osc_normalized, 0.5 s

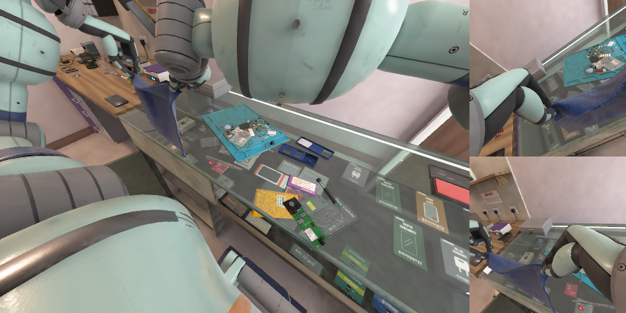R 332 395 260, -10 72 -69, 99 13 0, 0, tips 14 38 125, 17 51 125, 6 46 62, -10 43 56. L 328 600 253, 0 0 -100, -100 -3 0, 0, tips 18 -39 124, 16 -56 125, 6 -45 63, -10 -44 55. Camera 111 49 415, 55 42 -72, 60 -80 -1

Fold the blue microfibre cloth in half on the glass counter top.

[-0.018, 0.003, 0.027, -0.025, 0.004, 0.012, 0.99, 0.000, 0.000, 0.000, 0.000, 0.000, 0.000, 0.000, 0.000, 0.000, 0.000, 0.000, 0.000, -0.019, 0.022, -0.024, 0.008, -0.004, -0.047, 1.00, 0.000, 0.000, 0.000, 0.000, 0.000, 0.000, 0.000, 0.000, 0.000, 0.000, 0.000, 0.000]
